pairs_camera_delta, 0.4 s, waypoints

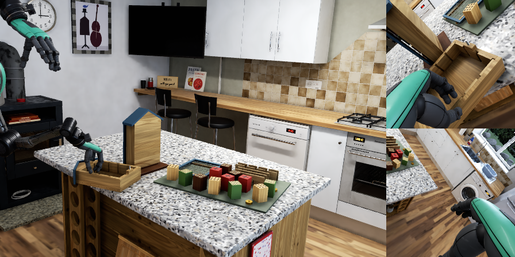R -464 -191 1083, -5 97 23, 97 10 -23, 96, tips 15 -12 123, 21 106 124, 4 106 125, -13 107 122, -28 104 102. L -421 173 1514, -5 98 22, -63 14 -77, 16, tips 19 -30 124, 23 -64 126, 5 -59 123, -10 -43 56, -22 -42 51. Base. Camera 608, 5 -97 -23

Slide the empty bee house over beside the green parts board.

R: position x=+0 y=+0 z=+0 rotation rx=+0.0 ry=+0.0 rz=-0.1 | L: position x=-19 y=-54 z=+8 rotation rx=-0.4 ry=+9.3 rz=+2.0 grip=+18 thumb thumb_x=-4 thumb_y=+8 thumb_z=+0 index index_x=+1 index_y=-8 index_z=-1 middle middle_x=+1 middle_y=-11 middle_z=+2 ring ring_x=+0 ring_y=+2 ring_z=+8 little little_x=+1 little_y=+3 little_z=+7 | base forward=+0 left=+0 turn_left=+0.0
